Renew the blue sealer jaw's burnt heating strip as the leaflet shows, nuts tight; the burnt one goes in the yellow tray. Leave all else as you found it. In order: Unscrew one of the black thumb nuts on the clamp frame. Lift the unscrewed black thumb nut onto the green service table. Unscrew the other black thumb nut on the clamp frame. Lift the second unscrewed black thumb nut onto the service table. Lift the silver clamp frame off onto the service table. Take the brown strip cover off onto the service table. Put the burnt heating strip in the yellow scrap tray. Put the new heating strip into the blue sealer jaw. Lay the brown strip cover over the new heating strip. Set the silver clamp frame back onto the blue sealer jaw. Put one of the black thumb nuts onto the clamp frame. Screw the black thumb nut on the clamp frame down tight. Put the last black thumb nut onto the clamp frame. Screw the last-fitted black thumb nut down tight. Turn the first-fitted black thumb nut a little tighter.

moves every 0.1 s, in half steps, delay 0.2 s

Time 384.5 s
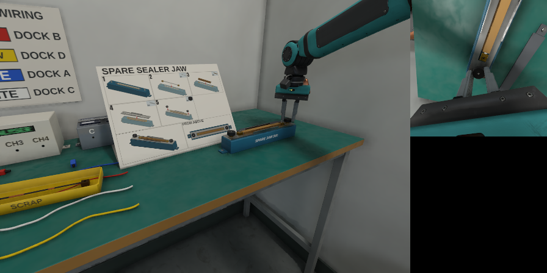C522 R580555427500600500423500564026

R500498497500646500500
R500498497500646500500
R500498497500648500500
R500498497500648500500
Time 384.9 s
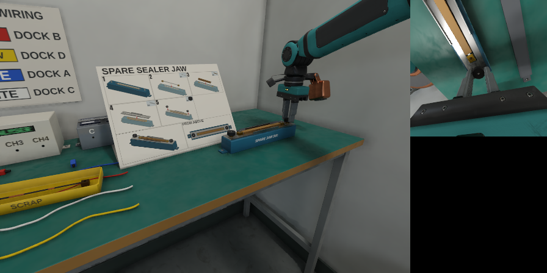C522 R580555427500600500490500600026

R500498497500642500500
R499498498500620500500
R499498498500592500500
R499498498500562500500
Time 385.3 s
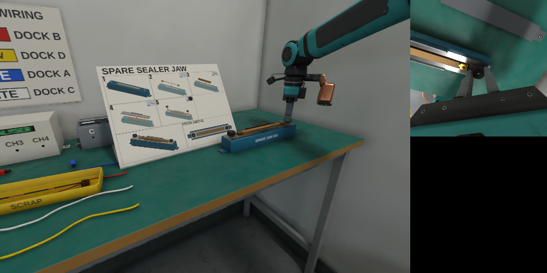C522 R580555427500600500562499578026

R500498497500538500500
R500498497501522502500
hold
hold
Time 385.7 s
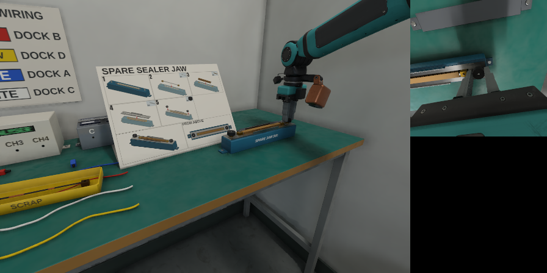C522 R580555427501600500585499553026

R500498497500502500500
hold
hold
R500498497500500500517
hold
